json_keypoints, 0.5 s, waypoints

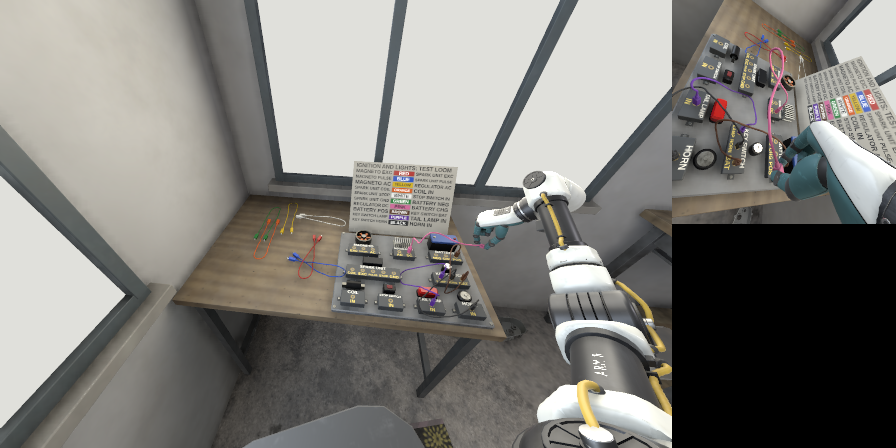R 452 -585 175, -5 -9 -99, 74 66 -10, 1, tips 17 35 124, 16 56 126, 7 45 63, -10 43 56, -22 42 51. Base. Camera 92 -11 666, 74 -20 -64, -25 -97 1
{"arm": {"points": [458.3, -573.9, 294.2, 444.8, -591.8, 175.9, 460.0, -578.2, 173.9], "thumb": [17.3, 35.0, 124.1], "index": [16.0, 55.7, 125.6], "middle": [6.7, 45.4, 63.0], "ring": [-9.8, 42.8, 56.2], "little": [-21.9, 42.0, 51.0]}, "base": [0.0, 0.0, 0.000]}

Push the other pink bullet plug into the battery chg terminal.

{"arm": {"points": [495.9, -626.1, 309.3, 470.8, -606.0, 193.3, 490.6, -604.2, 191.1], "thumb": [19.3, 58.0, 114.1], "index": [21.0, 32.7, 114.6], "middle": [6.7, 44.9, 63.0], "ring": [-10.0, 42.2, 55.8], "little": [-21.3, 41.3, 51.0]}, "base": [-0.1, 0.1, -0.001]}
